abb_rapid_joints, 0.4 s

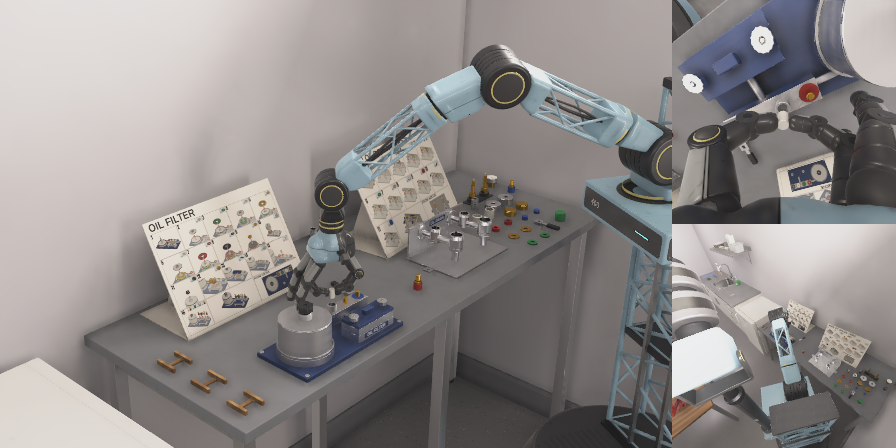R joints -1 58 -14 74 15 50 -17, 871 -92 92, -1 0 -100, 100 1 -1, 10, tips 0 -19 157, 30 95 176, 0 15 159, -30 94 176. Torso joints 610. Base. Camera 1492 1868 1209, -28 -87 -41, -95 30 1
MoveAbsJ [-1.3,58.2,-13.6,74.1,15.3,49.9,-16.6], vmax, fine, tool0;
g_MoveTo 10.1;
Set_thumb [0.0,-18.7,157.3];
Set_index [30.3,94.8,176.5];
Set_middle [0.0,14.6,159.5];
Set_ring [-30.3,94.2,175.9];
Set_torso [609.6];
Set_base [0.0,0.0,0.0];

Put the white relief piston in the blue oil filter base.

MoveAbsJ [-1.1,58.5,-13.4,74.5,15.4,48.8,-16.9], vmax, fine, tool0;
g_MoveTo 0.0;
Set_thumb [0.0,-15.3,155.5];
Set_index [30.3,94.7,176.6];
Set_middle [0.0,8.2,156.4];
Set_ring [-30.3,94.3,175.8];
Set_base [-0.1,0.0,0.0];
